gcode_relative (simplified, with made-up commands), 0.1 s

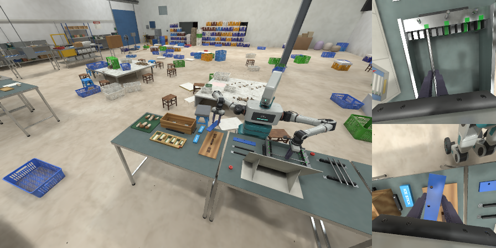R 236 -450 123, 14 -6 -99, 38 93 0, 49. L 446 214 42, 0 0 -100, -100 9 0, 11. Base. Camera 1478 -373 1007, -76 -25 -59, -31 95 -1

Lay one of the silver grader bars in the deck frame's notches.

T1 G91 G1 X0.0 Y0.0 Z0.0 A0.0 B0.0 C0.0 S38.4
T2 G91 G1 X0.0 Y0.0 Z0.0 A0.0 B0.0 C0.0 S26.0
